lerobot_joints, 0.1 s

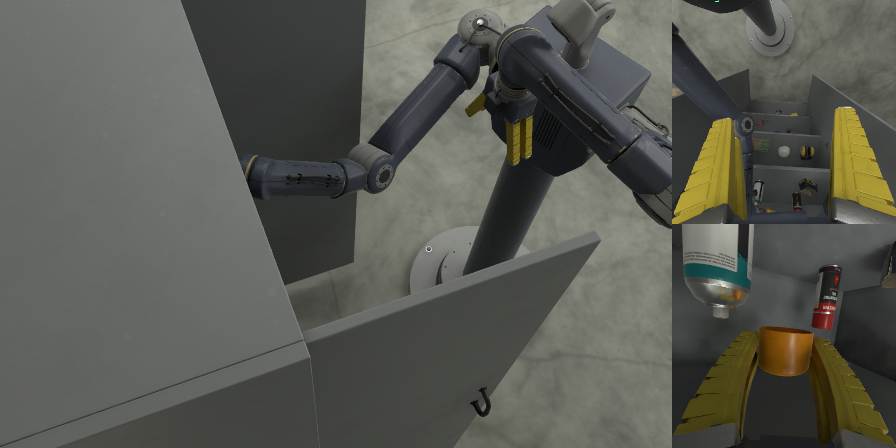R joints 74 -7 19 59 9 -68 5, 976 -273 1301, 95 -3 -30, 3 100 0, 63. L joints 136 21 -81 100 -89 130 -151, 363 38 1448, 0 0 -100, 22 97 0, 110. Camera 1181 417 2621, -33 -34 -88, -72 70 0
{"right_j1.pos": 73.8, "right_j2.pos": -6.5, "right_j3.pos": 19.2, "right_j4.pos": 59.0, "right_j5.pos": 9.2, "right_j6.pos": -68.1, "right_j7.pos": 5.1, "right_grip.pos": 57, "left_j1.pos": 135.6, "left_j2.pos": 21.0, "left_j3.pos": -81.4, "left_j4.pos": 100.1, "left_j5.pos": -89.2, "left_j6.pos": 130.0, "left_j7.pos": -151.4, "left_grip.pos": 100}

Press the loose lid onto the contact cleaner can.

{"right_j1.pos": 74.2, "right_j2.pos": -5.0, "right_j3.pos": 19.6, "right_j4.pos": 58.7, "right_j5.pos": 8.8, "right_j6.pos": -68.1, "right_j7.pos": 5.3, "right_grip.pos": 48, "left_j1.pos": 135.6, "left_j2.pos": 20.9, "left_j3.pos": -81.4, "left_j4.pos": 100.1, "left_j5.pos": -89.2, "left_j6.pos": 130.1, "left_j7.pos": -151.4, "left_grip.pos": 100}
